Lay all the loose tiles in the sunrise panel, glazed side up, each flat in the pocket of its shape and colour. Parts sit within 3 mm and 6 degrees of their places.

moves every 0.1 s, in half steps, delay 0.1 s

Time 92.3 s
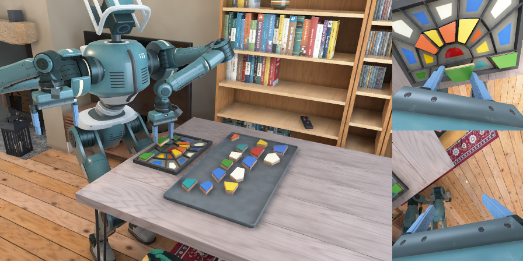C523 R391609493500600500426500433110e322580503 L470648559499600500420500441062e530559591

L500522502
L500524502
L500520500498498500500
L500514498
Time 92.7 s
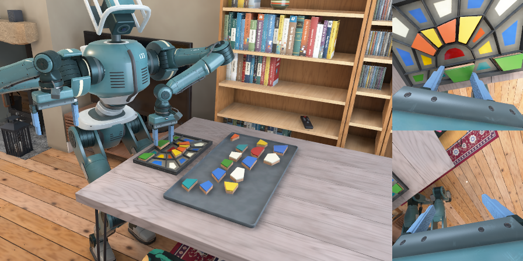C523 R391609493500600500426500433110e322580503 L470652560499600500420500441062e530561590

L500508500500500500510
L500504500500500498506
hold
L500500500500500500500
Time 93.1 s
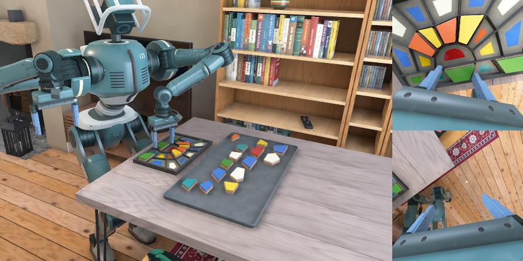C523 R391609493500600500426500433110e322580503 L470654559500600500420500440068e529562589

hold
hold
L500484500
L504468500500498500500
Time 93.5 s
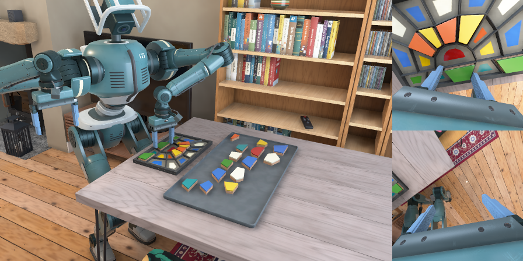C523 R391609493500600500426500433110e322580503 L470653560500600500420500440068e529563589

L522462500500486500500
L548464500500466500475
L586476496500440500500e534482578
L616490496500418500500e536494592
